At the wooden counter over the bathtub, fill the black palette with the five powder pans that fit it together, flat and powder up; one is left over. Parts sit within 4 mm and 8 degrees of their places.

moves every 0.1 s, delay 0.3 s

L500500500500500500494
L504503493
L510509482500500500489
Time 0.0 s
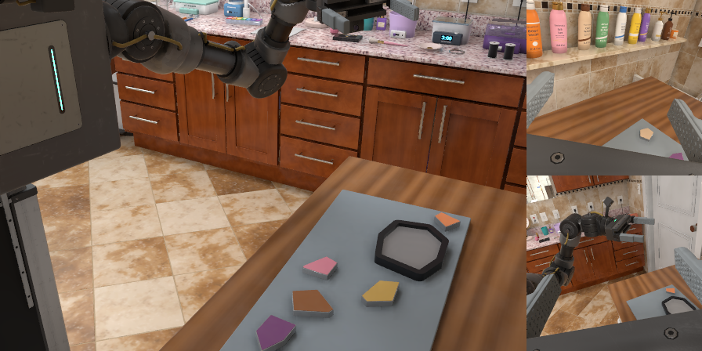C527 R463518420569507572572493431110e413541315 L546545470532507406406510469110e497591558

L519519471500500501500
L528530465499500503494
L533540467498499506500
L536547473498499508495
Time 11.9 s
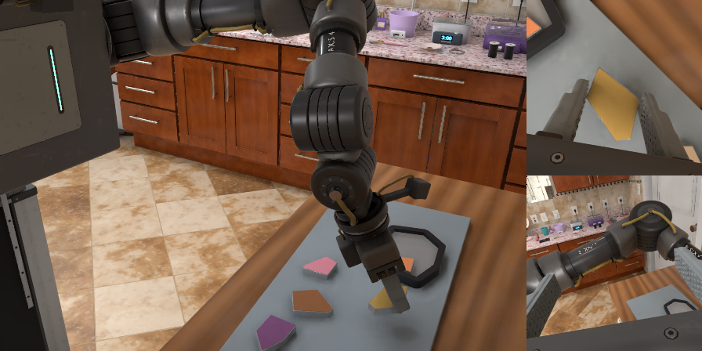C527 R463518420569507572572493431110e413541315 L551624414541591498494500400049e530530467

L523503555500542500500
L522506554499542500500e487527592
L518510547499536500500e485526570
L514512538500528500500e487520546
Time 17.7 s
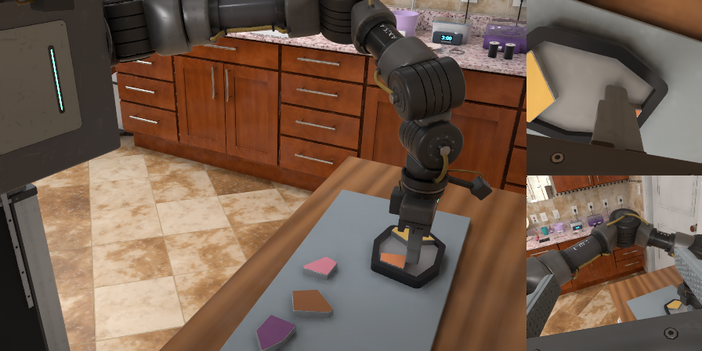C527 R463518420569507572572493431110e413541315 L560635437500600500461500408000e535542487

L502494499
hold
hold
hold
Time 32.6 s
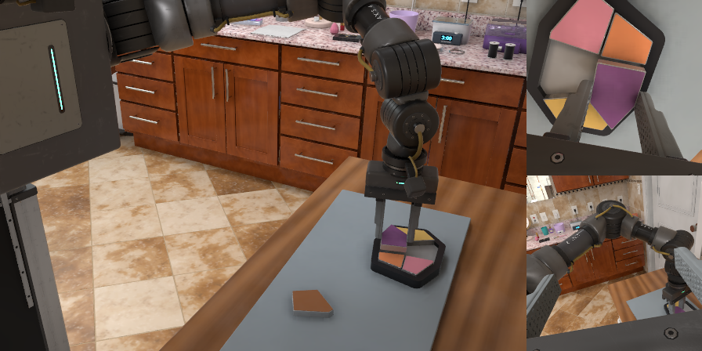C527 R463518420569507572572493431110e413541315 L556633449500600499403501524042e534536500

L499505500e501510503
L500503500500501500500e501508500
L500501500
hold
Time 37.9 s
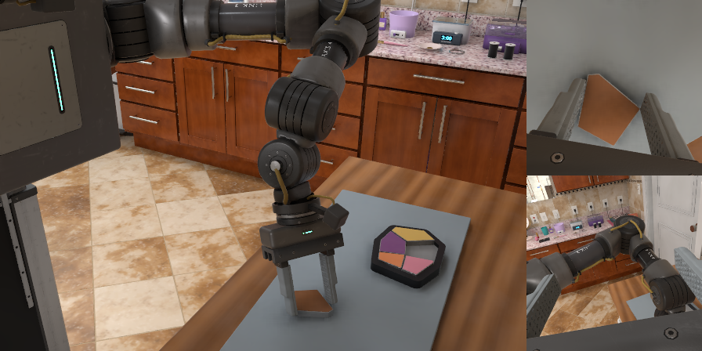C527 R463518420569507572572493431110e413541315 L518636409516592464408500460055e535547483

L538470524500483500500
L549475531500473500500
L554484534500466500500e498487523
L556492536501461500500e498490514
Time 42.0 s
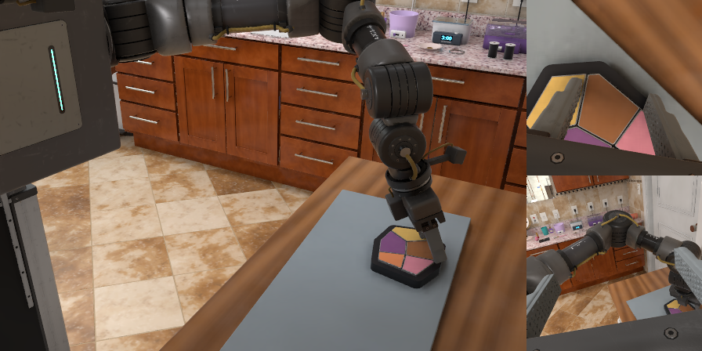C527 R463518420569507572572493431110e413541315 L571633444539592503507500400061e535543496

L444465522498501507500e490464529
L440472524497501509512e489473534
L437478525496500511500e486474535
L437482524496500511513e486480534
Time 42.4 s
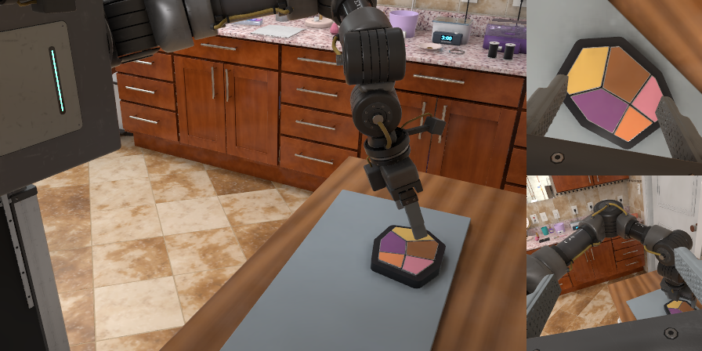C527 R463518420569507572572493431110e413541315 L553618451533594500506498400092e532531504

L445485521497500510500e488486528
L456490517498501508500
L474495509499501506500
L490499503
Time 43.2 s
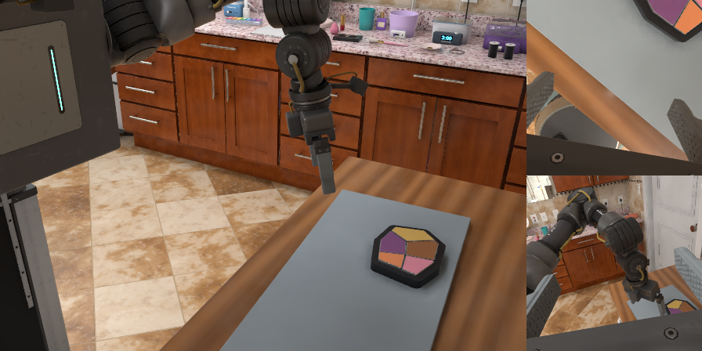C527 R463518420569507572572493431110e413541315 L526610461518598494506493400110e526523521

hold
hold
hold
hold
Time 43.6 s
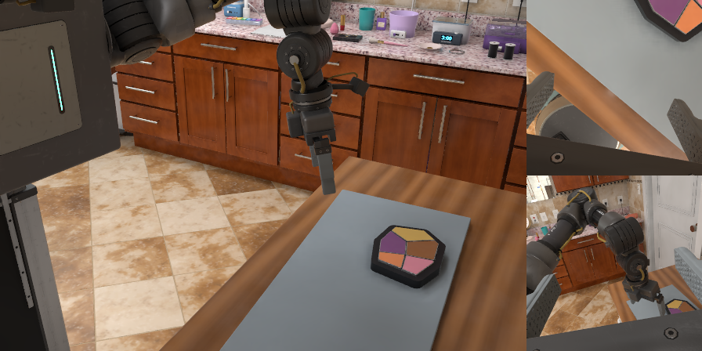C527 R463518420569507572572493431110e413541315 L525610462517598494506493400110e526523521

hold
hold
hold
hold
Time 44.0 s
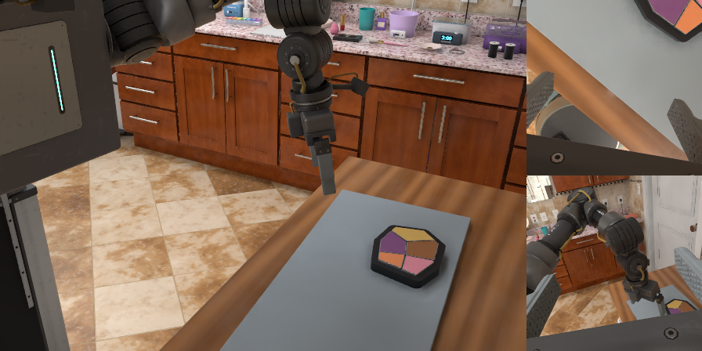C527 R463518420569507572572493431110e413541315 L526610461517598494506493400110e526523521

hold
hold
hold
hold
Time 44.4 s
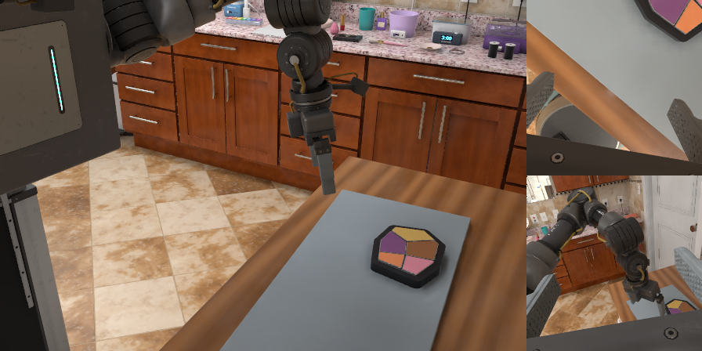C527 R463518420569507572572493431110e413541315 L526610461517598494506493400110e526523521

done
